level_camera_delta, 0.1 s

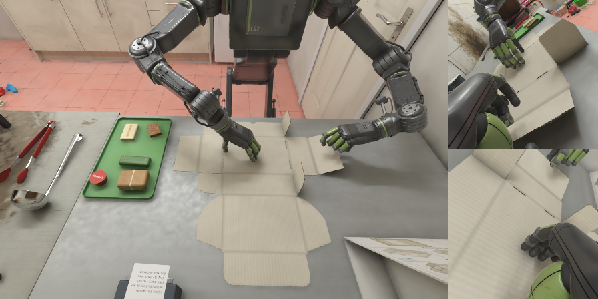R 56 573 464, 0 100 -2, 99 -1 -12, 78, tips 16 -1 124, 21 93 125, 5 91 124, -12 93 122, -27 94 107. L 362 554 463, -35 94 0, 94 35 1, 34, tips 16 -13 111, 15 -82 112, 6 -44 75, -10 -40 66, -21 -39 60. Base. Camera 588, 0 77 63, 100 -1 0

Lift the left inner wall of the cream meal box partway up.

R496516503501500502497t499503500i500498501m500501501r500500500l500501500 L497516499500500509501t499501500m500500500r500500500l499500500 B500500500
